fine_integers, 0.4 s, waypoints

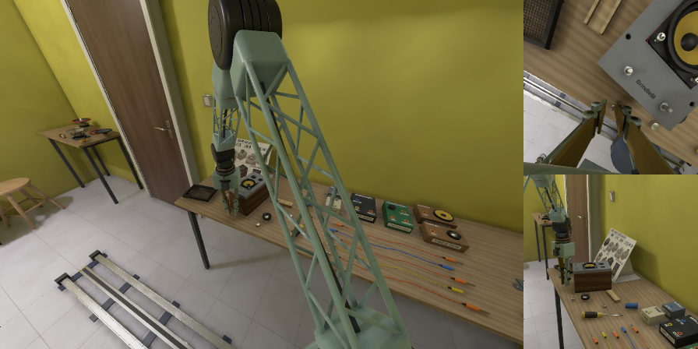R 754 45 59, -5 -2 -100, -43 -90 4, 23. Base. Head -24 32. Camera 62 175 722, 77 -34 -54, -40 -92 0
75392,4467,5941,30379,-6808,-695,2271,0,0,0,-4122,5671

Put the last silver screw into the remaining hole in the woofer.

75324,3812,4177,29985,-4915,-313,2271,-4,0,3,-4117,5675
